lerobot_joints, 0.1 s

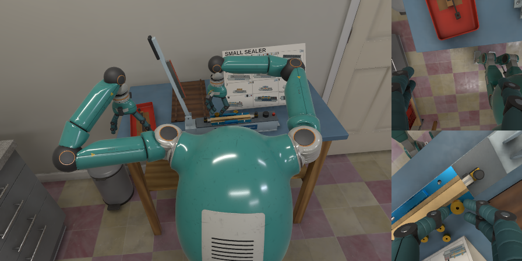R joints 136 34 -74 97 110 -92 27, 407 74 99, -1 1 -100, 41 91 1, 21, tips 0 -20 145, 12 18 147, -12 19 147. L joints 126 147 -54 136 -45 115 -60, 184 404 173, 0 0 -100, 0 -100 0, 126, tips 0 75 145, 12 -74 147, -12 -74 147. Torso joints 352. Base. Camera -548 11 826, 74 13 -66, 11 -99 -8
{"right_j1.pos": 136.4, "right_j2.pos": 34.2, "right_j3.pos": -74.3, "right_j4.pos": 96.5, "right_j5.pos": 110.2, "right_j6.pos": -92.1, "right_j7.pos": 27.4, "right_grip.pos": 17, "right_thumb_x.pos": 0.0, "right_thumb_y.pos": -20.1, "right_thumb_z.pos": 145.2, "right_index_x.pos": 11.5, "right_index_y.pos": 18.1, "right_index_z.pos": 146.6, "right_middle_x.pos": -11.5, "right_middle_y.pos": 18.6, "right_middle_z.pos": 146.8, "left_j1.pos": 126.4, "left_j2.pos": 146.7, "left_j3.pos": -54.1, "left_j4.pos": 136.4, "left_j5.pos": -44.7, "left_j6.pos": 115.2, "left_j7.pos": -60.4, "left_grip.pos": 100, "left_thumb_x.pos": 0.0, "left_thumb_y.pos": 75.1, "left_thumb_z.pos": 145.5, "left_index_x.pos": 11.5, "left_index_y.pos": -74.0, "left_index_z.pos": 146.6, "left_middle_x.pos": -11.5, "left_middle_y.pos": -74.0, "left_middle_z.pos": 146.6, "t1.pos": 352.3, "forward.pos": 0.0, "left.pos": 0.0, "turn_left.pos": 0.0}

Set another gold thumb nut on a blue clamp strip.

{"right_j1.pos": 137.1, "right_j2.pos": 36.0, "right_j3.pos": -72.5, "right_j4.pos": 95.1, "right_j5.pos": 111.5, "right_j6.pos": -94.8, "right_j7.pos": 22.4, "right_grip.pos": 17, "right_thumb_x.pos": 0.0, "right_thumb_y.pos": -20.4, "right_thumb_z.pos": 145.9, "right_index_x.pos": 11.5, "right_index_y.pos": 18.6, "right_index_z.pos": 146.5, "right_middle_x.pos": -11.5, "right_middle_y.pos": 18.2, "right_middle_z.pos": 146.9, "left_j1.pos": 126.3, "left_j2.pos": 146.6, "left_j3.pos": -54.0, "left_j4.pos": 136.4, "left_j5.pos": -44.6, "left_j6.pos": 115.2, "left_j7.pos": -60.2, "left_grip.pos": 100, "left_thumb_x.pos": 0.0, "left_thumb_y.pos": 75.1, "left_thumb_z.pos": 145.5, "left_index_x.pos": 11.5, "left_index_y.pos": -74.0, "left_index_z.pos": 146.6, "left_middle_x.pos": -11.5, "left_middle_y.pos": -74.0, "left_middle_z.pos": 146.6, "t1.pos": 352.3, "forward.pos": -0.1, "left.pos": 0.1, "turn_left.pos": 0.0}
